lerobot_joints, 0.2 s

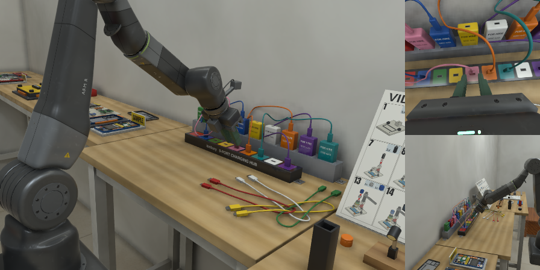R joints -8 27 96 -12 23 18, 627 2 64, 57 0 -82, 1 -100 0, 26. Torso joints 304. Base. Camera -130 -672 385, 65 70 -29, 74 -67 4
{"j1.pos": -8.5, "j2.pos": 26.7, "j3.pos": 95.7, "j4.pos": -11.7, "j5.pos": 23.3, "j6.pos": 17.5, "grip.pos": 23, "t1.pos": 304.3, "forward.pos": 0.0, "left.pos": 0.0, "turn_left.pos": 0.0}

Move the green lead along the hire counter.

{"j1.pos": -8.9, "j2.pos": 22.4, "j3.pos": 96.5, "j4.pos": -10.9, "j5.pos": 26.7, "j6.pos": 16.8, "grip.pos": 23, "t1.pos": 304.3, "forward.pos": -0.2, "left.pos": 0.0, "turn_left.pos": 0.0}
